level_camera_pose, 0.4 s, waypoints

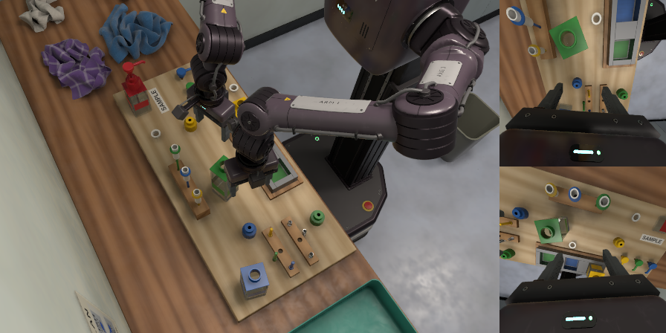R -61 945 623, 0 100 0, -76 0 65, 76. L 32 969 474, 0 100 1, 93 0 37, 76. Base. Camera 1168, 3 88 48, 100 -3 0
R485736406500600500424500565076 L508742368500600501593500537076 B500500500

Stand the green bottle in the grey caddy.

R492740386500600500424500565076 L511743336500600500595500531076
